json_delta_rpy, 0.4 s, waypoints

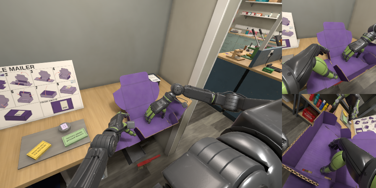R 470 46 876, 6 2 -100, -7 100 1, 86, tips 15 -5 124, 21 96 125, 4 96 125, -13 97 122, -28 98 106. L 407 239 966, 20 -69 -70, -97 -4 -24, 90, tips 15 6 124, 21 -98 127, 4 -100 125, -13 -101 122, -28 -101 104. Base. Camera 8 404 1454, 73 -37 -58, -39 -91 10

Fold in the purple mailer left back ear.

{"right": {"position": {"x": -0.8, "y": -2.7, "z": -11.5}, "rotation": {"roll": -0.2, "pitch": 0.4, "yaw": 0.2}, "grip": 0.87, "thumb": {"thumb_x": -0.8, "thumb_y": 3.1, "thumb_z": 0.6}, "index": {"index_x": 0.7, "index_y": -0.1, "index_z": 0.1}, "middle": {"middle_x": 0.1, "middle_y": 0.8, "middle_z": 0.1}, "ring": {"ring_x": 0.1, "ring_y": -0.5, "ring_z": -0.3}, "little": {"little_x": 0.3, "little_y": -0.2, "little_z": 0.2}}, "left": {"position": {"x": -3.0, "y": -7.9, "z": 15.6}, "rotation": {"roll": -10.2, "pitch": -4.3, "yaw": -2.3}, "grip": 0.97, "thumb": {"thumb_x": -0.1, "thumb_y": 0.5, "thumb_z": -0.2}, "index": {"index_x": -0.1, "index_y": -3.7, "index_z": -0.9}, "middle": {"middle_x": 0.0, "middle_y": -0.2, "middle_z": 0.0}, "ring": {"ring_x": 0.0, "ring_y": -0.2, "ring_z": 0.2}, "little": {"little_x": 0.0, "little_y": -0.2, "little_z": -0.1}}, "base": {"forward": -0.1, "left": -0.1, "turn_left": 0.0}}
